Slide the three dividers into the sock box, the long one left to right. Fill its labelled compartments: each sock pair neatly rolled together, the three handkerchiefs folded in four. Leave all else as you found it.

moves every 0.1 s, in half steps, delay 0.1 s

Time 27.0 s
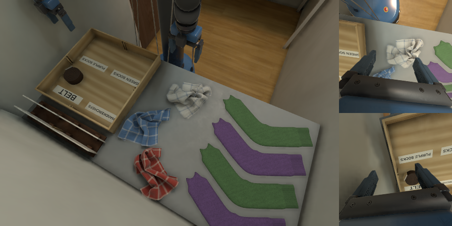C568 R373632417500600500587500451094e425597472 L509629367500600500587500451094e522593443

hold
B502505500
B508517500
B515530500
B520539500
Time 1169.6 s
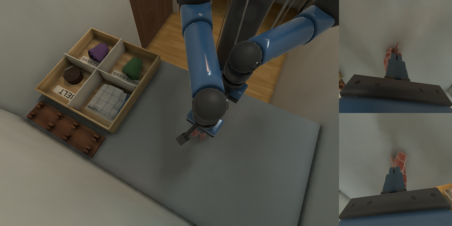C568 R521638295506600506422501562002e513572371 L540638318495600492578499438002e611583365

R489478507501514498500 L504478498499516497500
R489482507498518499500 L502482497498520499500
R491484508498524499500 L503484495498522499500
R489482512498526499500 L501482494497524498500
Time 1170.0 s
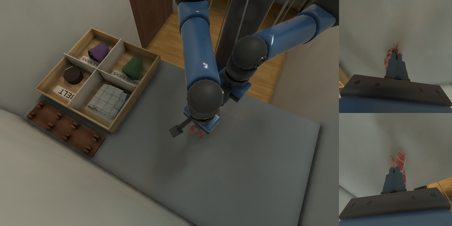C568 R519634297508600504432503573002e511574374 L541634317495600492568498427002e610583365

R486482513497524498500 L500482493497524498500
R485484514498524499500 L500484493497524498500
R483484513498526499500 L499484490497526498500
R485486514498526499500 L499486490498526499500
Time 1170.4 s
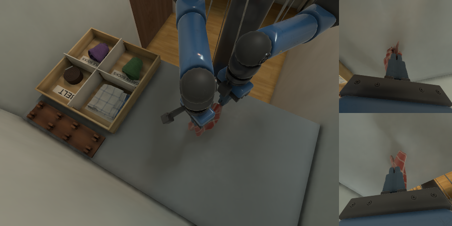C568 R516630299510600500447505585002e510576379 L541630316495599490553494415002e610583365

R485488514497524498500 L497486489498524499500
R484490516497524498500 L496488491497524498500
R484490516498524499500 L496488491497524498500
R485490514498524499500 L494490490497524498500
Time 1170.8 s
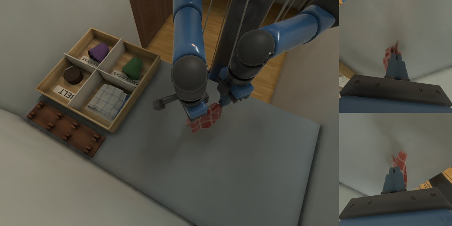C568 R512628303511599496464507593002e509578385 L540628313494599490536492407002e608583364

R484492512498526499500 L495492488498526499500
R484494512498526499500 L494494490498526499500
R486496513498524499500 L493496489498524499500
R487496511498524499500 L490496490498524499500
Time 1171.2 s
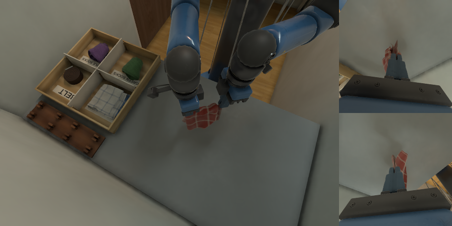C568 R509626305510599492482509598002e508580389 L538626311493599490517491402002e606583363

R487496511499524502500 L490494490497524501500
R487496511499524502500 L488494489497524501500
R489496512497524501500 L489496487497524501500
R489496512498524499500 L487496486498524499500
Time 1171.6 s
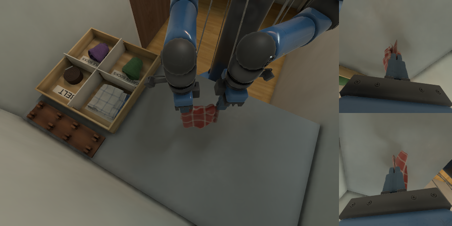C568 R506626308508599489501511599002e508581393 L536625308491599489499489401002e604583361

R487496511498524499500 L485496487500524500500
R487496511499524502500 L485496487499524502500
R487498511499524502500 L485496487497524501500
R489496512498524499500 L483496486497524501500
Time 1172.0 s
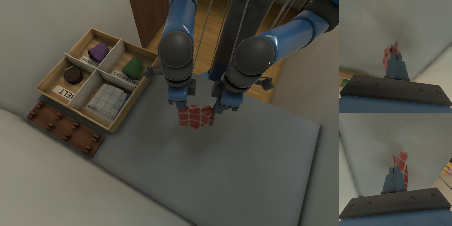C568 R503625310506599487519512597002e508582396 L533625305489599490480488403002e601583359

R489496512498526499500 L481498485497524501500
R489498512499526502500 L481498485498524499500
R488498509499524502500 L480498484498524499500
R488500509498524499500 L478498485499524502500
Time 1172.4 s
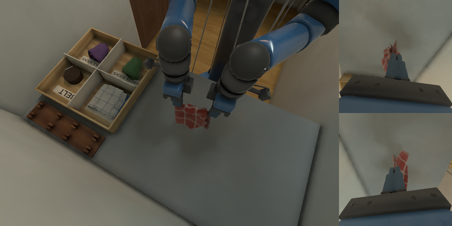C568 R500624313503599485537513592002e508582399 L528624302487599491462487408002e597583355

R491500508498522499500 L478498485499524502500
R494500506499514502500 L487498490
L497500498498504499500
hold
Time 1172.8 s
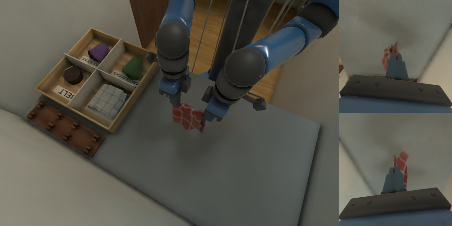C568 R499624314501599484547514587002e508582401 L525624299486599492453486413002e595583353

hold
hold
hold
hold
